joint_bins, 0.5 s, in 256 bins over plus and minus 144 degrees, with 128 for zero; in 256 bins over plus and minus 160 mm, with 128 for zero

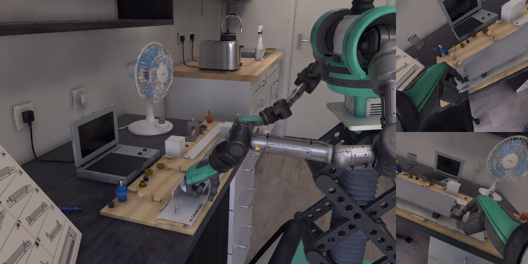R joints 14 50 -61 126 -32 -59 105, 405 -83 51, 42 32 -85, 91 -21 37, 2, tips 15 35 124, 16 60 125, 7 45 63, -10 42 56, -22 42 51. L joints 8 49 -5 97 64 -57 -5, 489 332 52, -6 -20 -98, -97 25 1, 13, tips 15 -27 125, 15 -66 126, 6 -44 74, -10 -41 66, -22 -39 60. Torso joints 267. Base. Camera 423 1130 511, 10 -94 -33, -99 -10 0

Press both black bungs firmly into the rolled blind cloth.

128 128 128 128 128 128 128 1 128 128 128 128 128 128 128 128 128 128 128 128 128 128 128 128 128 128 128 127 128 129 34 128 128 128 128 128 128 128 128 128 128 128 128 128 128 128 128 128 128 128
